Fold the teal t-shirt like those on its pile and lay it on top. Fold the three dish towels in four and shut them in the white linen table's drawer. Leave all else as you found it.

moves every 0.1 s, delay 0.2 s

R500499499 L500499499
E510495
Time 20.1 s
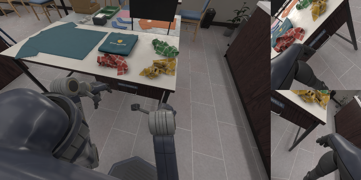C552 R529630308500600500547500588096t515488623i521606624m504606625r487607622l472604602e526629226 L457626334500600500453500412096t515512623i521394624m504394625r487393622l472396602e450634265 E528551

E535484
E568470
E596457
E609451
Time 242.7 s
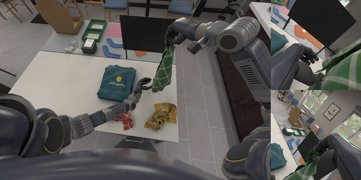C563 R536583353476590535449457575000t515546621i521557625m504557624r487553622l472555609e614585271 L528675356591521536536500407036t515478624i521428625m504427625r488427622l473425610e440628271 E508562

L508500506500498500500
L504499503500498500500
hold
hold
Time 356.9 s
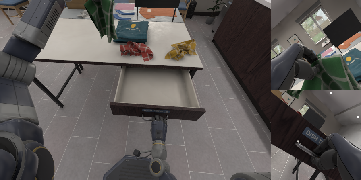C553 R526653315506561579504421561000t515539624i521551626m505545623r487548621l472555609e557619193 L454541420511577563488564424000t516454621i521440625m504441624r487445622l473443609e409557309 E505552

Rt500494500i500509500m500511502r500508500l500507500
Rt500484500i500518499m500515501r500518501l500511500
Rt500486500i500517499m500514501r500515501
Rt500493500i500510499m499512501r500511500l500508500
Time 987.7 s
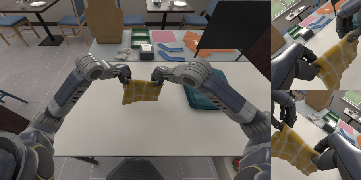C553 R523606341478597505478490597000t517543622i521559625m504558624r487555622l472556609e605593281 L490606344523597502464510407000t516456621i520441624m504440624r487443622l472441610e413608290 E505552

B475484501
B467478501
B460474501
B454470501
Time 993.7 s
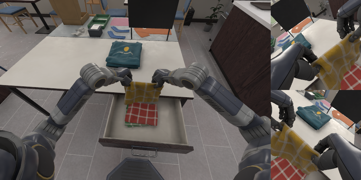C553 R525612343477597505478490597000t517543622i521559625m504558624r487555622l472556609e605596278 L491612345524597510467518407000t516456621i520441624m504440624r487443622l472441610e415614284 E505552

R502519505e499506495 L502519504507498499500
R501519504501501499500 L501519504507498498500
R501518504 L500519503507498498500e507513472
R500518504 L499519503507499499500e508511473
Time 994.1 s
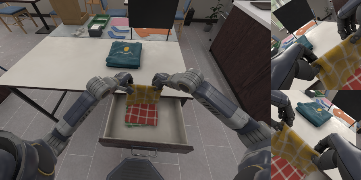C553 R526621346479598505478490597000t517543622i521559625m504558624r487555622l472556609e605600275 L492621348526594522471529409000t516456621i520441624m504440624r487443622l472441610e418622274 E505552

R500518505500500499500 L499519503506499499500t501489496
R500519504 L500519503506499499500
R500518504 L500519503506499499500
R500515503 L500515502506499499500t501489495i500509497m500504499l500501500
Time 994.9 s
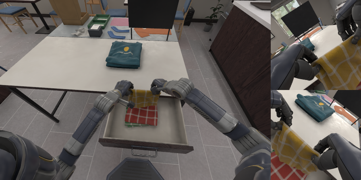C553 R527636350481598506479490597000t517543622i521559625m504558624r487555622l472556609e602606271 L493635352527588538475545414000t516455621i521441625m504440624r487444622l472442610e428631252 E505552

hold
hold
Li500510497
L499500499
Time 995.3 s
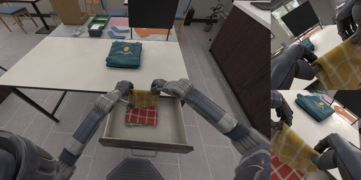C553 R527636350481598506479490597000t517543622i521559625m504558624r487555622l472556609e602606271 L493636352527588538475545414000t516455621i521440625m504440624r487444622l472442610e428631251 E505552

R499499499
Lm500505499l500501500
L499499498
Lr500501500
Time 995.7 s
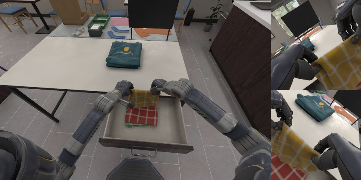C553 R527636350481598506479490597000t517543622i521559625m504558624r487555622l472556609e602606271 L492636352527588538475545414000t517456621i521441625m504441624r487444622l472442610e428631251 E505552

R500499499 Lt501487495
Li499510497
hold
Lt501487494i499511496m501505498r500501500l501501500
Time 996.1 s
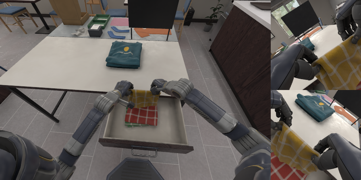C553 R527636350481598506479490597000t517543622i521559625m504558624r487555622l472556609e602606271 L492636352527588538475545414000t517456622i521441625m504441625r487445622l472443610e428631251 E505552

Lt501486494i500512496
hold
hold
hold
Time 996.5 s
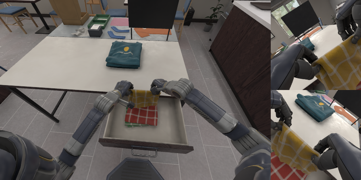C553 R527636350481598506479490597000t517543622i521559625m504558624r487555622l472556609e602606271 L492636352527588538475545414000t517456622i521441625m504441625r487446622l473444610e428631251 E505552

hold
hold
hold
hold
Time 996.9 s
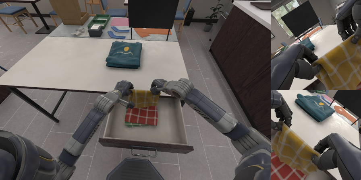C553 R527636350481598506479490597000t517543622i521559625m504558624r487555622l472556609e602606271 L492636352527588538475545414000t517456622i522441625m504441625r487446622l473444610e428631251 E505552

hold
R500503501 L500503501
R500507502 L500508502
R500511502501500501500 L500512502
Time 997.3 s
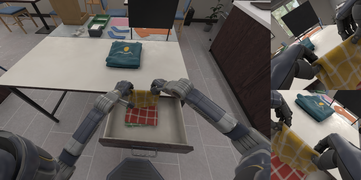C553 R527636350481598506479489597000t517543622i521559625m504558624r487555622l472556609e602606271 L492636352527588538475545414000t517456622i522441625m504441625r487446622l473444610e428631251 E505552

R500514502502500501500e499504495 L500514502
R501516501 L500515501
R501515500502500500500 L501515500
R500515499 L500515499
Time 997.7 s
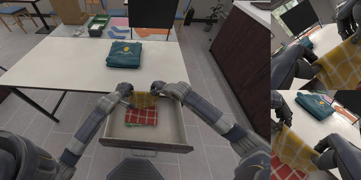C553 R527642351480598508479488597000t517543622i521559625m504558624r487555622l472556609e601608270 L493642354527588538475545414000t517456622i522441625m504441625r487446622l473444610e429631250 E505552

R499514498502501500500 L500515498
R499513495 L499514495
R500514491502500501500 L499513491
R499513489502500501500 L498513489499500500500
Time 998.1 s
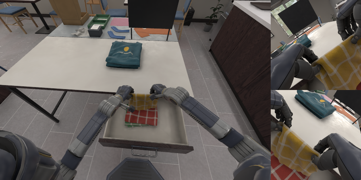C553 R527648351480597510479486597000t517543622i521559625m504558624r487555622l472556609e599611266 L493649353527588538475545414000t517456622i522441625m504441625r487446622l473444610e430632248 E505552

R499512488 L498513488498501501500
R499511488 L499512488497501501500
R499511489 L499511489497500500500
R498511488 L499511489497500500500
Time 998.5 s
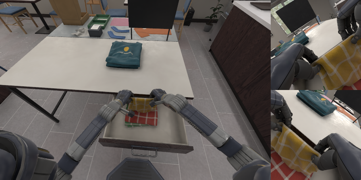C553 R527654347479597512480484597000t517543622i521559625m504558624r487555622l472556609e598616259 L492654349527589536474543414000t517456622i522441625m504441625r487446622l473444610e427631245 E505552

R499511488e500503491 L499511488496501500500
R499510487499500500500e500502491 L498510487496501501500e487495501
R499510487e499503490 L499509487497501501500e484493503
R498510487499500499500 L499510487497501500500e483493505
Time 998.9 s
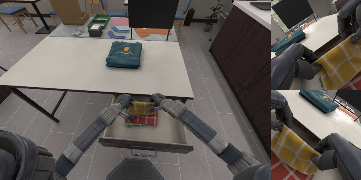C553 R526659342479597512480484597000t517543622i521559625m504558624r487555622l472556609e597618254 L492660344527591531473538411000t517456622i522441625m504441625r487446622l473444610e423629244 E505552

R499510487 L499510487497500500500e485493505
R499509486499500500500 L499509487497500500500e488494502
R499509486499499500500 L499509486496501501500e489494503
R499510486499499500500 L499509487496501501500e488494505
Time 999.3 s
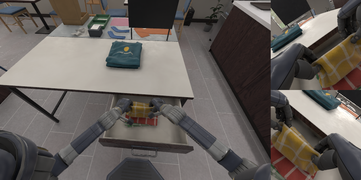C553 R526664336480597511480485597000t517543622i521559625m504558624r487555622l472556609e596620249 L492664339526593527473534410000t517456622i522441625m504441625r487446622l473444610e416627245 E505552

R499510487498500500500 L499509487496501500500e490495504
R498509487 L499509487496501501500e493496501
R499509486499500500500 L499509487496501501500e495497500
R499509486499500500500 L499509487496501501500e495497501
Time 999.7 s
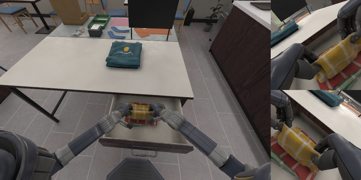C553 R525668330480598508479487597000t517543622i521559625m504558624r487555622l472556609e597620244 L491669333526594521471528409000t517456622i522441625m504441625r487446622l473444610e411624246 E505552

R499509486498499500500 L499509487496500501500e492495505
R499509486 L499508486496501501500e490493508
R499509486498500500500 L499508487496501502500e492494506
R499508486 L499508487495501502500
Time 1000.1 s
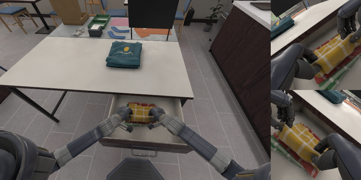C553 R525673325480598506478489597000t517543622i521559625m504558624r487555622l472556609e597620241 L491673327525596515470522407000t517456622i522441625m504441625r487446622l473444610e409622247 E505552

R499508487499500500500 L499508487496501501500
R499506489499499500500 L499507489497501501500
R499504492 L499505492497500501500
R500502495499500500500 L500502495
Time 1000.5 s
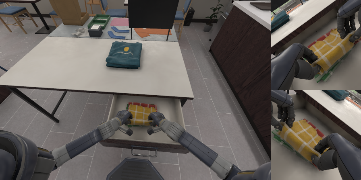C553 R524677319479598505479491597000t517543622i521559625m504558624r487555622l472556609e597620237 L490677322523597508468516407000t517456622i522441625m504441625r487446622l473444610e406620248 E505552

R500501498 Lm500505498
hold
hold
hold
hold
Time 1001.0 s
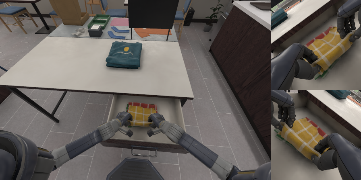C553 R524678317480598504478492597000t517543622i521559625m504558624r487555622l472556609e598620236 L490678320522597506468513406000t517456622i522441625m504442625r487446622l473444610e405620248 E505552

hold
L500500500
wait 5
Lt500486494i499511496
Rt500508497i500491497m500497499r500501500l500501500 Lt500492497i499509497m500504499r500499500l500499500
Rt499497500i500498499m500501500r500505500l500505500 L500499498499501500500t499503501i499502499m500500499r500495500l499495500
R500499498t498490502i500502500m500503501r500507500l500506500 Lt498511502i500498500m500497500r500493500l500494500
R500499497499500500500t498487502i500504500m500505501r500507500l500507500 L500499498499500500500t498512502i500497500r500493500l500494500
R500500497t499487502i500506501m500505501r500506500l500506500 L500500497t499513501i500494500m500495501r500493500l500493500
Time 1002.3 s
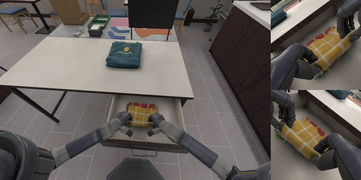C553 R524678317480598504478492597002t516541622i521558625m504559624r487557622l472559609e598620236 L490678320522597505467513406002t517458623i521441625m504441625r487443622l472441609e405620249 E505552

R499500496t500493501i500505500m500504500r500504500l500505500 L500500496499500501500t500506500i500497500r500496500l500496500
R499499496499500500500t500496500i500505500m500504500r500505500l500505500 L499499496t500505500i500495500m500495500r500495500l500494500
R500499496t500497500m500504500l500504500 L499499496t500503500
R500499495t500496500i500504500m500505500r500505500l500505500 L499500495499500500500t500505500i500495500m500495500r500495500l500494500
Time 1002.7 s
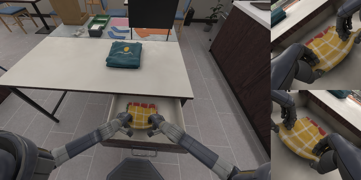C553 R524678316480598502478493597021t515528624i521564625m504564625r487565622l472566609e598619236 L490678319522598504467511406019t515471624i521436625m504436625r487436622l472434610e405620249 E505552

R499499494499499500500t500496500i500504500m500504500l500504500 L500499494l500497500
R499499493t500495500i500505500m500505500r500505500l500505500 L500499493498501501500t500506500i500495500m500494500r500495500l500495500
R499498492l500504500 L499498492t500504500m500496500
R499493489499500499500t500496500i500504500m500504500r500504500l500504500 L499493489498501501500t500505500i500495500m500495500r500495500l500495500
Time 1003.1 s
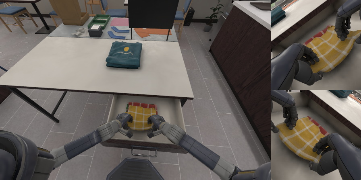C553 R524677314480598501477495597030t515524624i521570625m504570625r487570622l472572609e599619236 L490678317521598503467510406029t515475624i521431625m504431625r487431622l472428610e404619249 E505552

R500487487498500499500t500497500l500503500 L499487487497500501500
R501482491 L499481491497500501500
R501478496t500498500i500501500m500501500r500501500 L498477497i500499500r500499500
R502475499 L498475499
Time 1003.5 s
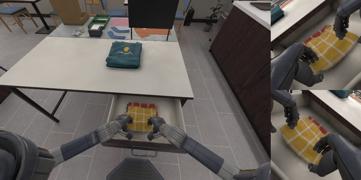C553 R524673310480598499477496597039t515520624i521574625m504574625r487574622l472577609e601617235 L490674312520598498466505406040t515480624i521426625m504426625r487425622l472423610e402618249 E505552

R503474499 L496475500
R504475499500500499500 L495475500500500501500
R505477499501501498500 L495477500
R506479500501502498500 L495479502501499502500
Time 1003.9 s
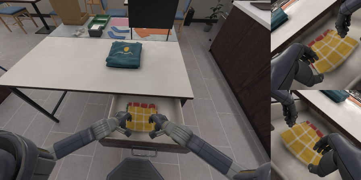C553 R525663309481598499477497597041t515519624i521575625m504575625r487575622l472577609e603615235 L488663312519598498466504406040t515481624i521425625m504425625r487425622l472423610e400615251 E505552

R508480502501502498500e499501499 L493480504501498502500
R510480504501502498500 L491480505501498502500
R511481505501502498500 L490481506502499503500
R512482506502502497500 L489481508502499503500
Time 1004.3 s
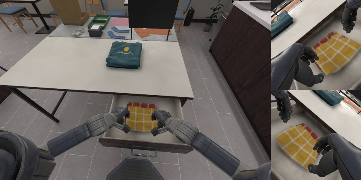C553 R528653310483599501480496598041t515519624i521575625m504575625r487575622l472577609e604615236 L485653314517599499468504405041t515481624i521425625m504425625r487425622l472423610e398614252 E505552

R514482507502503497500 L487482510502498502500
R516482508501503497500 L486482511502498502500e498498502
R517483509501502498500 L485483512501499502500
R518484510501502498500 L483484512501499502500
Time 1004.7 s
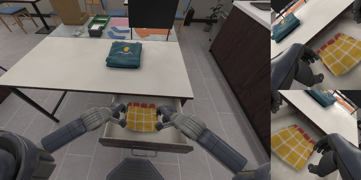C553 R535645313488599504484494599041t515519624i521575625m504575625r487575622l472577609e605614236 L480645318513599502470506405041t515481624i521425625m504425625r487425622l472423610e397613254 E505552

R519485510501502497500 L483485513502498502500
R517488508501502498500 L486488511502498502500
R512492506501501499500 L490492508
R506496503501501499500 L494496504
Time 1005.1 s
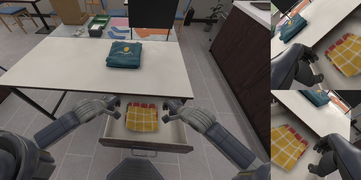C553 R543638318491599505486494599041t515519624i521575625m504575625r487575622l472577609e607612239 L472639324510599504472507404041t515481624i521425625m504425625r487425622l472423610e395610256 E505552

hold
R500500499
hold
B499500500
B493500500
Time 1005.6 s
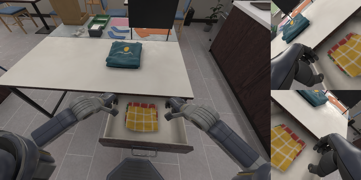C553 R545637320492599506487493599041t515519624i521575625m504575625r487575622l472577609e608611239 L470637325509599505472507404041t515481624i521425625m504425625r487425622l472423610e394609256 E505552

B480500500
B466500500
B454500501
B446500501
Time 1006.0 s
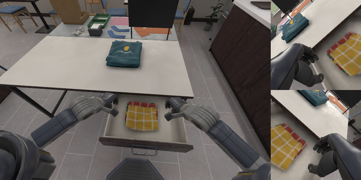C553 R545638318492600506487493599041t515519624i521575625m504575625r487575622l472577609e608610236 L470638324509599504472507404041t515481624i521425625m504425625r487425622l472423610e394609254 E505552

B442500500
B441500500
B444500501
B451500501
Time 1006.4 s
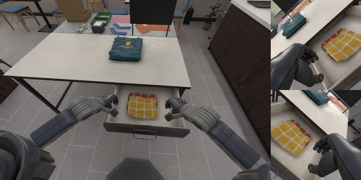C553 R545637319492599507487493599041t515519624i521575625m504575625r487575622l472577609e608611239 L470637325509599505472507404041t515481624i521425625m504425625r487425622l472423610e394609256 E505552

B461501500
B472501500
B486500500
hold
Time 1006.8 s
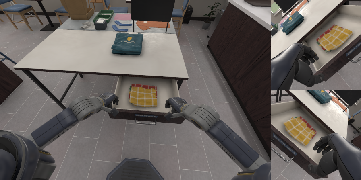C552 R545637320492599507487492599041t515519624i521575625m504575625r487575622l472577609e608611240 L470637326509599505472508404041t515481624i521425625m504425625r487425622l472423610e394609258 E505552

hold
hold
hold
hold
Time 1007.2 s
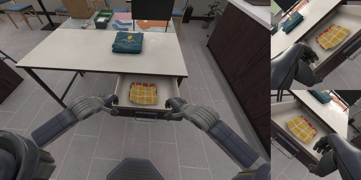C553 R545637320492599507487493599041t515519624i521575625m504575625r487575622l472577609e608611240 L470637326509599505472507404041t515481624i521425625m504425625r487425622l472423610e394609257 E505552

hold
hold
hold
hold
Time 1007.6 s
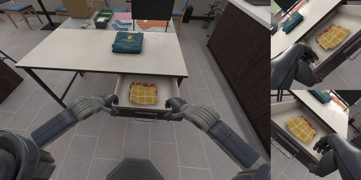C553 R545637320492599506487493599041t515519624i521575625m504575625r487575622l472577609e608611239 L470637325509599505472507404041t515481624i521425625m504425625r487425622l472423610e394609257 E505552

R500504499e500505500 L500504499e500505500
R500512498e500513500 L500512498e500513500
R500519498e500519500 L500519499e500519500
R500524499e499521499 L500524499e500521498
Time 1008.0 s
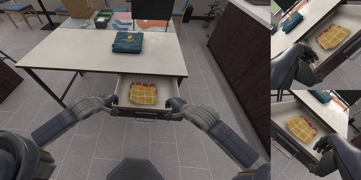C553 R545637320492599506487493599041t515519624i521575625m504575625r487575622l472577609e608611239 L470637325509599505472507404041t515481624i521425625m504425625r487425622l472423610e394609256 E505552

R500525500e499521498 L500525499e500521497
R500521500e499520499 L500521499e500520499
R500518499e500519500 L499518499e500519500
R500518499e500519501 L499518499e500520500
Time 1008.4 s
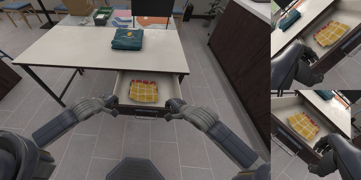C553 R545639320492599506487493599041t515519624i521575625m504575625r487575622l472577609e608611238 L470639325509599505472507404041t515481624i521425625m504425625r487425622l472423610e394609255 E505552

R500518499e500520501 L500518499e500520501
R500518499e500520501 L500519499e500520501
R500517499e500520502 L500517499e500520502
R500512499e501518504 L500512500e500518504
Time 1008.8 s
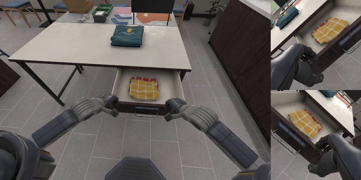C553 R545639320492599506487493599041t515519624i521575625m504575625r487575622l472577609e608611238 L470639325509599505472507404041t515481624i521425625m504425625r487425622l472423610e394609255 E505552

hold
L500500499
hold
R500501499
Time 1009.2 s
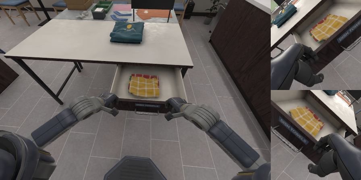C553 R545637320492599506487493599041t515519624i521575625m504575625r487575622l472577609e608611239 L470637325509599505472507404041t515481624i521425625m504425625r487425622l472423610e394609256 E505552

hold
R499501498t500501500r500499500l500499500
R496501495t501506500i500498500m500498500
R493502491499501501500t500504500i500497500m500496500r500496500l500497500
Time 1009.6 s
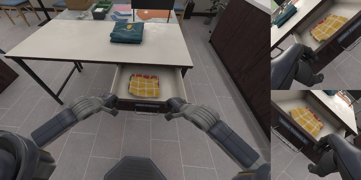C553 R545637320492599506487493599041t515519624i521575625m504575625r487575622l472577609e608611239 L470637325509599505472507404041t515481624i521425625m504425625r487425622l472423610e394609256 E505552

R490506487498502501500t500504500i500496500m500495500l500496500
R487509484498502501500t500502500i500499500m500499500r500494500l500494500
R485510484t501509498i500496499m500498499l500495500
R484511486498501501500t500503500i500496500m500495500r500495500l500495500
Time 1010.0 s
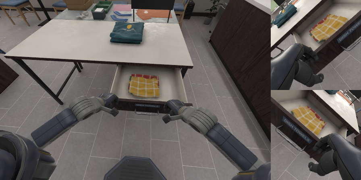C553 R542639316491600505489494599034t515523624i521572625m504571625r487572622l472574609e607612238 L470637325509599505472507404041t515481624i521425625m504425625r487425622l472423610e394609256 E505552

R484512489497502501500t500502500m500495500r500495500l500495500
R484513492498502501500t499500501i500493501m500496500r500495500l500494500
R484514495499502501500t500502500i500497500m500495500r500496500
R483516497499502501500t500503500i500495500r500496500l501496500
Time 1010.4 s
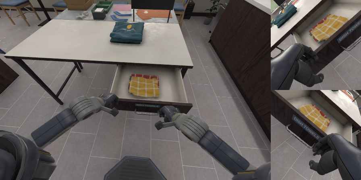C553 R535644310490599502492497600025t515528624i521568625m504567625r487566622l472568610e603615237 L470637325509599505472507404041t515481624i521425625m504425625r487425622l472423610e394609256 E505552

R482519499t500503500i500495500m500496500
R480521499499502500500t500503500m500495500r500496500l500497500
R479523499t500503500i500495500
R480523500500502501500t500503500i500496500m500495500r500496500l500497500
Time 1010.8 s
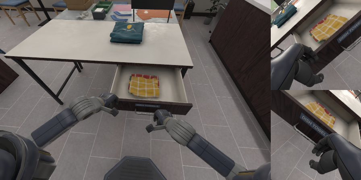C553 R528651309489599501494499600017t515530624i521562625m504562625r487561622l473562610e598619238 L470637325509599505472507404041t515481624i521425625m504425625r487425622l472423610e394609256 E505552

R481523500500502501500t500503500
R483522500500502500500t500503501i500495500m500495500r500495500l500494500
R485519502500502500500t500503500i500494500m500495500r500495500l500494500
R488516503500502501500t500504500m500495500r500495500
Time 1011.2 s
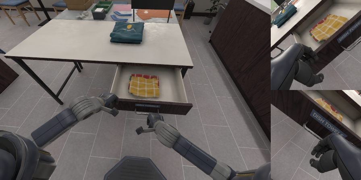C553 R519661309488599500497500600008t515534624i521557626m504556625r487557622l472559610e591624240 L470637325509599505472507404041t515481624i521425625m504425625r487425622l472423610e394609256 E505552

R493511508501502501500t499505500
R497506511502502500500
R500503507t500505500
Rt500503499i500497499m500499500
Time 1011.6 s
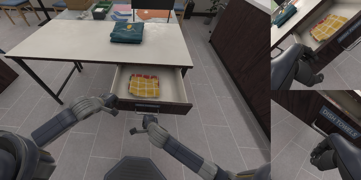C553 R513669311488599500500500600000t515538624i521551626m504551625r487551622l472553610e585627240 L470637325509599505472507404041t515481624i521425625m504425625r487425622l472423610e394609256 E505552

Rt501510497i499494498m500497499
Rt502517493i499490496m500495498
Rt501508497i499495498m500498499
Rt501502499i500497499m500501500
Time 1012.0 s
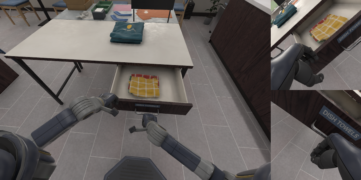C553 R513670313488599502501498600000t515541624i521551626m504549625r487551622l472553610e584628240 L470637325509599505472507404041t515481624i521425625m504425625r487425622l472423610e394609256 E505552

Rm500501500
R501499500i500497499
Rm500499500
hold
R500500499
hold
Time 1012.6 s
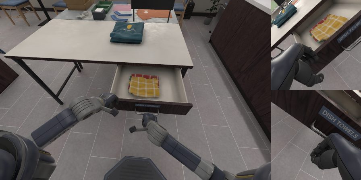C553 R513669313488599502501498600000t515541624i521551626m504549625r487551622l472553610e584628240 L470637325509599505472507404041t515481624i521425625m504425625r487425622l472423610e394609256 E505552

hold
Re505498505
Re509496511
R501500500i500498499e508495512
R501500504e503498507
R501500509
